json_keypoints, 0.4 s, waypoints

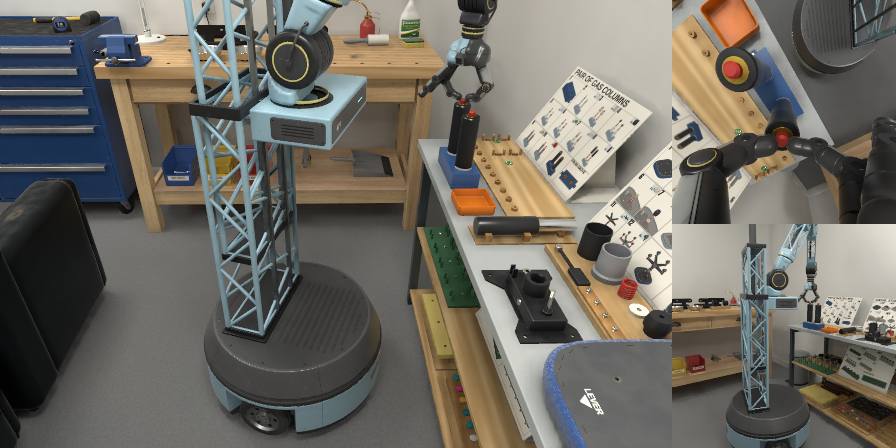R 446 310 979, 0 -1 -100, -96 28 0, 10, tips 0 -20 158, 30 116 164, 0 14 160, -30 116 164. Base. Camera 493 -1124 1450, -24 80 -55, 96 29 1
{"arm": {"points": [445.4, 310.8, 1099.3, 460.1, 306.0, 979.3, 431.4, 314.3, 979.2], "thumb": [0.0, -19.6, 158.3], "index": [30.3, 116.1, 164.3], "middle": [0.0, 13.5, 160.1], "ring": [-30.3, 116.1, 164.3]}, "base": [0.0, 0.0, 0.000]}

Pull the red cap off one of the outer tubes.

{"arm": {"points": [441.5, 311.5, 1099.1, 451.4, 308.0, 979.2, 432.2, 313.7, 979.1], "thumb": [0.0, -10.5, 153.4], "index": [30.3, 111.9, 167.3], "middle": [0.0, 0.6, 153.2], "ring": [-30.3, 111.9, 167.3]}}
